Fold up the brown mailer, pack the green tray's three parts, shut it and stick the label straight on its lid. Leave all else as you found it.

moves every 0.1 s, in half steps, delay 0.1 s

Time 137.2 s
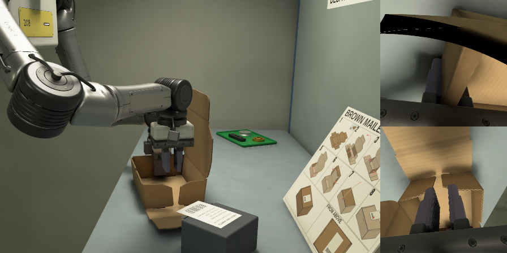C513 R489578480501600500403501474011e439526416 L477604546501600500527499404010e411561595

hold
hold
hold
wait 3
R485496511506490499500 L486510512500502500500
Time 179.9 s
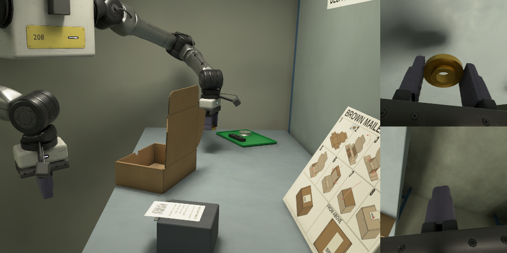C513 R425582448501599514416509447000e347515456 L516583618500600501460501408050e488510690

L414492428
L422494423499500502500e504556456
L429496414e505564440
L443498404
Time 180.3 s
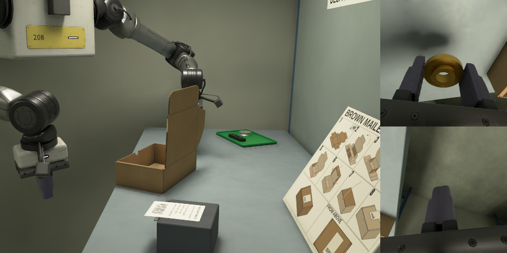C513 R425582448501599514416509447000e347515456 L499582603500600500460500408050e488520684

L452500398
L457502394
L458500395
L460500394
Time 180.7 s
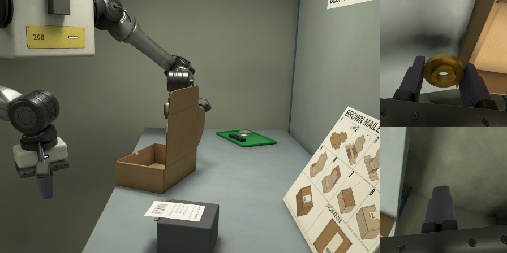C513 R425582448501599514416509447000e347515456 L489582582500600500460500408050e489535666

L460500394
L460502394
L460502397
L460502397
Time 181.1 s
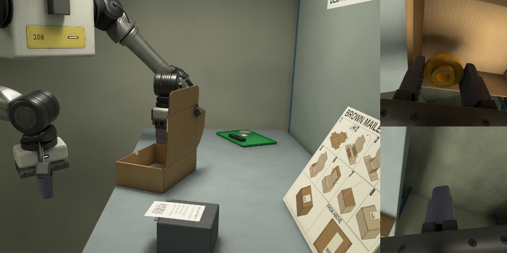C513 R425582448501599514416509447000e347515456 L480583560500600500460500408050e487545644

L460502397
L462518400
L466540413e474512418
L476564444
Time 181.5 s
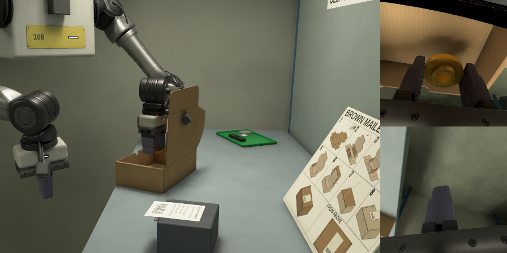C513 R425582448501599514416509447000e347515456 L472585539500600500460500408050e482550622

L490578476
L500578497
L500566503
L500544503
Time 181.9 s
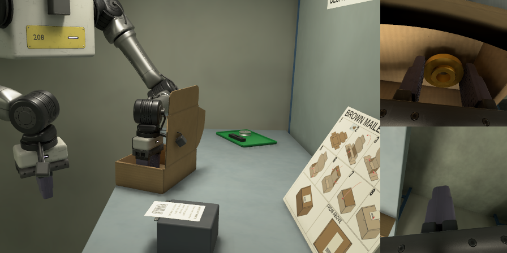C513 R425582448501599514416509447000e347515456 L470600534500600500460500408050e477553615

L502528501500500500510
L502514501
hold
hold
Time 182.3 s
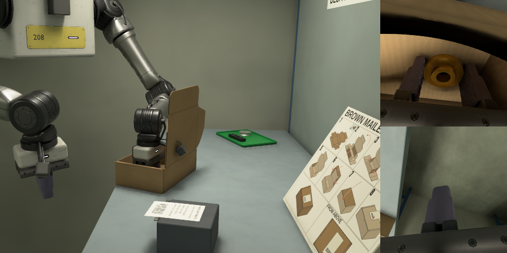C513 R425582448501599514416509447000e347515456 L470606534500600500460500408052e475555615

hold
hold
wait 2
L500456500
L502414504
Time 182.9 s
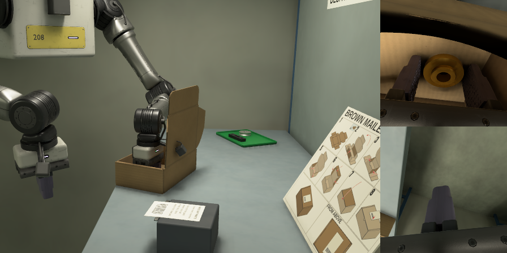C513 R425582448501599514416509447000e347515456 L470606534500600500460500408060e475555615

L510394517e536474515
L517406539
L527434570500500500500
L534466592500502500500
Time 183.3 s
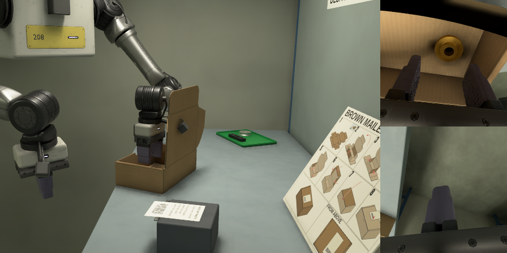C513 R425582448501599514416509447000e347515456 L471587537500600500460500408060e481550618

L540486603502506501500
L542492605502510501534
L542496605500512500500
L540496603500514500500
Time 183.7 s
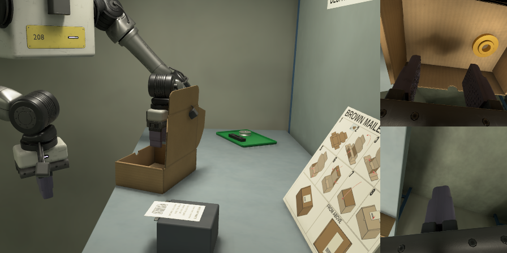C513 R425582448501599514416509447000e347515456 L479582557500600500456500410060e486547638

L540496603500516500500
L540496603500516500500e514442602
L540496603500516500500e511434603
L540496603502516501500e506428599
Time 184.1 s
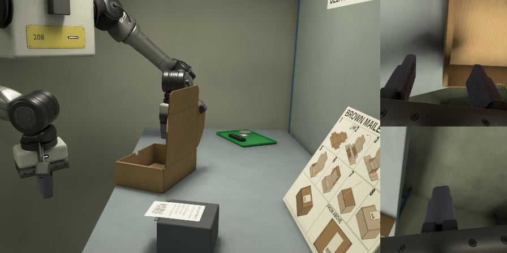C513 R425582448501599514416509447000e347515456 L487582578500600499447499415076e489537660

L541498602502516501500
L545498600500516500500
L551502599501514498500
L553504598501514498500
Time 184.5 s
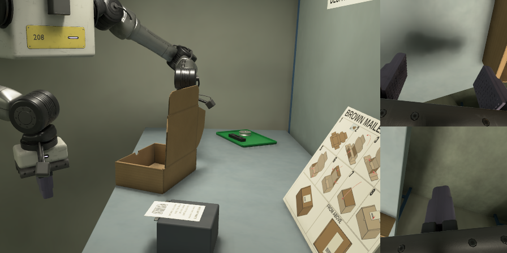C513 R425582448501599514416509447000e347515456 L496581599500600500437499422094e490522680

L556508595500516500500
L557508593500516500500
L560510593500516500500
L560510593500516500500
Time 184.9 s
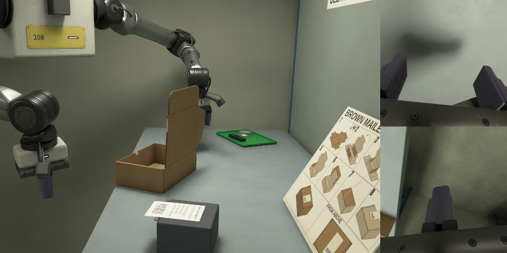C513 R425582448501599514416509447000e347515456 L508582619500600500429500429094e488505692

L560510593500514500500
L560510593500514500500
L560510593500516500500
L560510593501516498500
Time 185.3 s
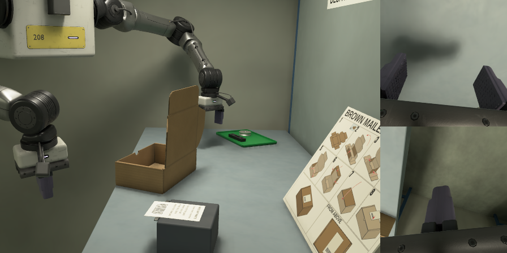C513 R425582448501599514416509447000e347515456 L520584638500600499422499438094e487493698

L558510592501516498500
L558510592500516500500
L560510593500516500500
L560510593501514498500
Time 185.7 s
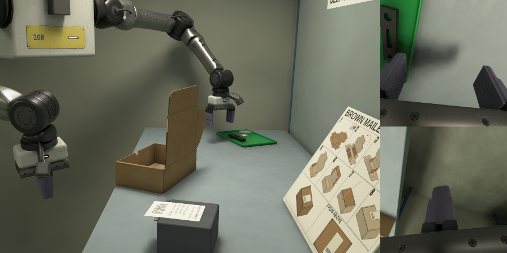C513 R425582448501599514416509447000e347515456 L532587657500600500415499447094e486488699

L557512593501510498500
L554510587500506500500
L534506556
L513502519
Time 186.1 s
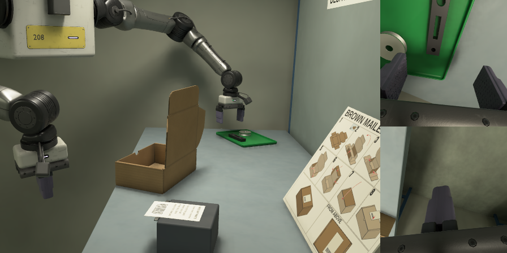C513 R425582448501599514416509447000e347515456 L545589676500600499411500454094e486490699

L500502500
hold
L502502497501500498460
L509516480501502498460
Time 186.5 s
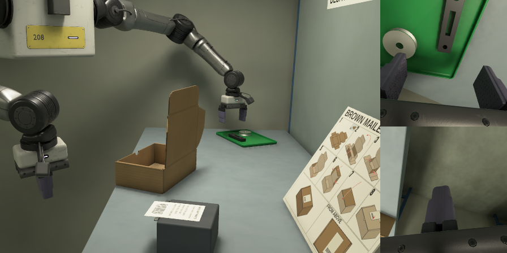C513 R425582448501599514416509447000e347515456 L546589679500600499411500454094e486491699

L519532459500502500460
L520544450
L519550455500500500460
L512558472500500500468
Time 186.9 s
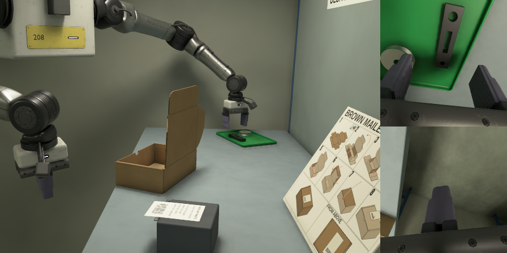C513 R425582448501599514416509447000e347515456 L549595672500600500411500455076e487500695

L506560487
L502540497
L500516500
hold
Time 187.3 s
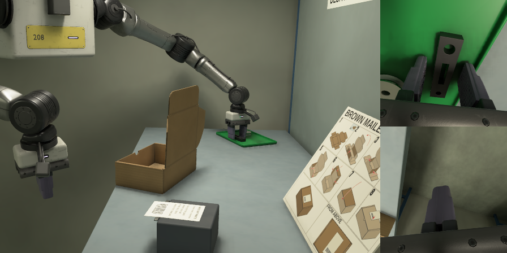C513 R425582448501599514416509447000e347515456 L551606668499600499411499455044e488512690

L499500502501500498460
L500500500500500500460
L500500500500500500465
hold
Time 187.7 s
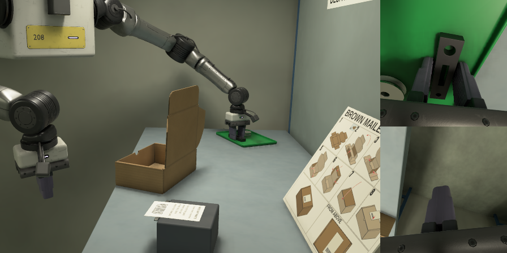C513 R425582448501599514416509447000e347515456 L551606669500600500411500455026e488512690

hold
hold
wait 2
L500454497
L494414491
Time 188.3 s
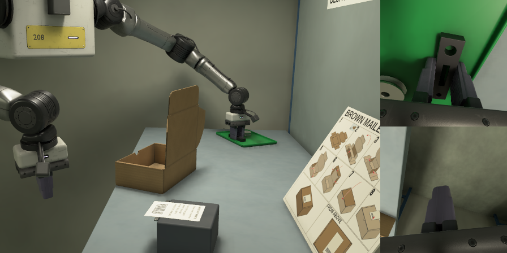C513 R425582448501599514416509447000e347515456 L551605668500600500411500455024e488512690

L481402475500494500500
L461424451499490502500
L441454427499486502500
L434478417500484500500
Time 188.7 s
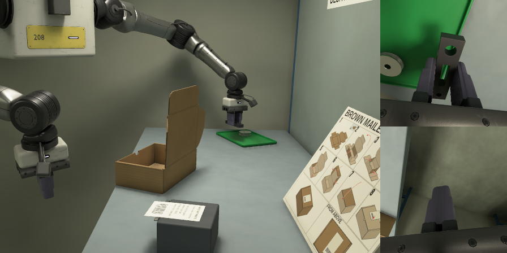C513 R425582448501599514416509447000e347515456 L545588661500600500413500451024e487497696

L430490415500482500500
L430490415499482502500
L430490412499482502500
L430490412500484500500
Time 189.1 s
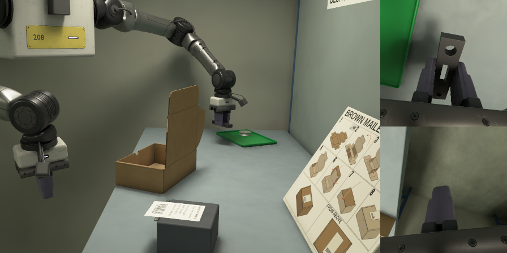C513 R425582448501599514416509447000e347515456 L531586644500600500420500440024e487494697

L430490412500484500500
L431490413499482502500e508534481
L431490413499482502500e510540475
L431490413500482500500
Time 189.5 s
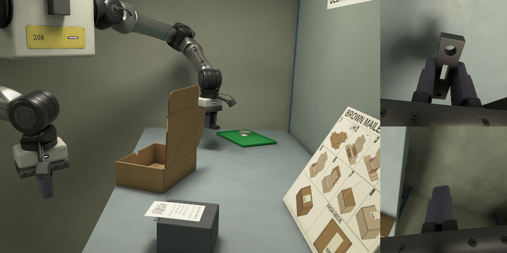C513 R425582448501599514416509447000e347515456 L516584626500600500428500430024e488500695

L430492415500484500500
L431492413500484500500
L435494411499482502500
L442496406499482502500
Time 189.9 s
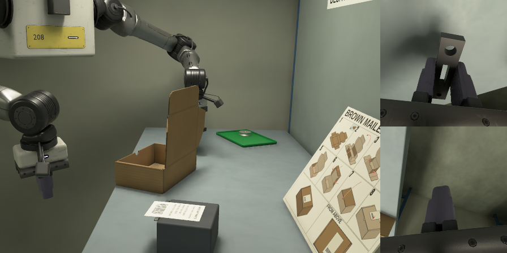C513 R425582448501599514416509447000e347515456 L502582608500600500437500422024e490512687

L449498401500484500500
L456500399500484500500
L460502397500482500500
L462502398500482500500
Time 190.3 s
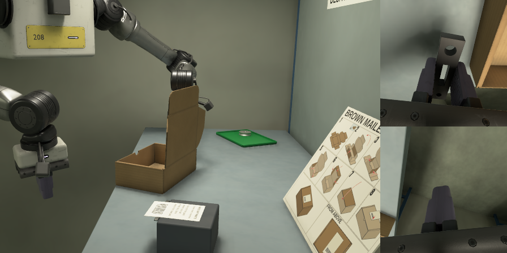C513 R425582448501599514416509447000e347515456 L491582588500600500447500415024e490529672

L460502397500484500500
L460500397500484500500
L461502395498488499500
L462504398498494499500
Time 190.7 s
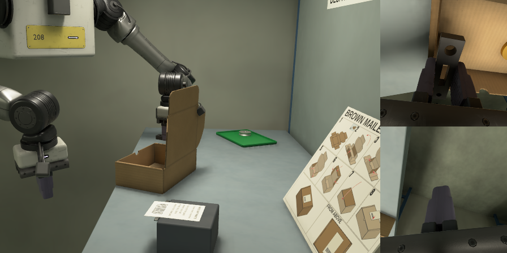C513 R425582448501599514416509447000e347515456 L483583567500600500458500409024e489542651

L464522404e484526404
L468544419
L481566450
L492580480499500502500
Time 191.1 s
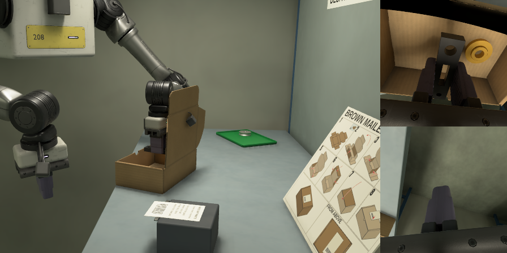C513 R425582448501599514416509447000e347515456 L476589548500600500459500409024e485548631

L498576499
L500562503
L502542501
L502528501500500500510
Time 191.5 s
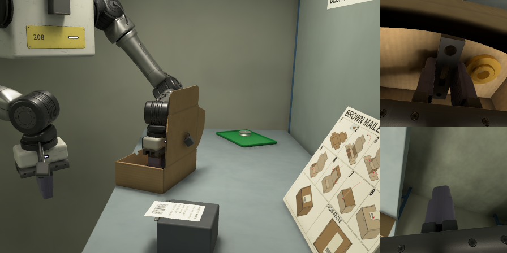C513 R425582448501599514416509447000e347515456 L475603547500600500460500409024e480552629

L502512501
hold
hold
hold
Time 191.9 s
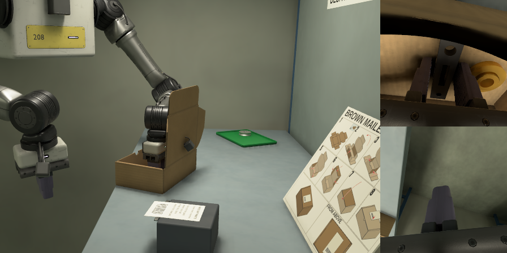C513 R425582448501599514416509447000e347515456 L475606547500600500459500409034e479553629

hold
L502456501
L502412504
L511392520e536470518
L516406540e536468535
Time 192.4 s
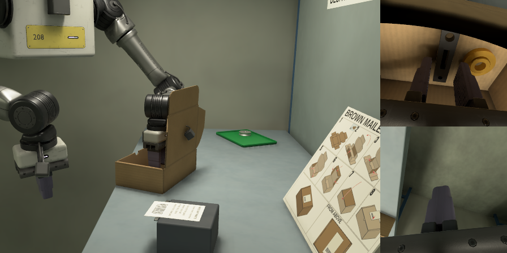C513 R425582448501599514416509447000e347515456 L476594548500600500459500409034e481551629

L527436570e531468563
L534466592e523470589
L538486607e517466605
L538492607500500500540e512460608
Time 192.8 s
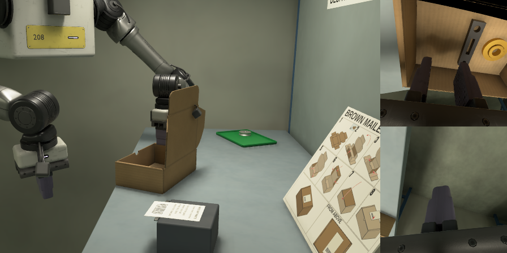C513 R425582448501599514416509447000e347515456 L482583562500600500460500409034e488545641

L539494605500500500540
L540494603500500500540
L540494603502500501540
L540496603502500501540
